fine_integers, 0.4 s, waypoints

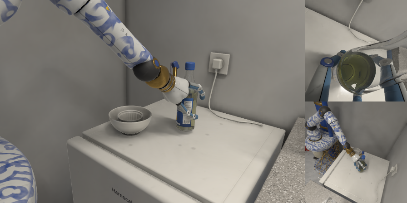R 204 699 958, 16 80 -57, 98 -19 1, 66, tips 0 -36 153, 29 20 151, -40 31 152. Camera 554 37 1226, -59 73 -34, 78 63 3
20369,69883,95762,-18245,-15071,-9577,6560,0,-3584,15348,2948,2018,15073,-4040,3085,15237

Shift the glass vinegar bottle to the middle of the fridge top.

20404,69718,94539,-18282,-15089,-9545,5024,0,-924,14699,2641,1287,15035,-2830,1313,15138
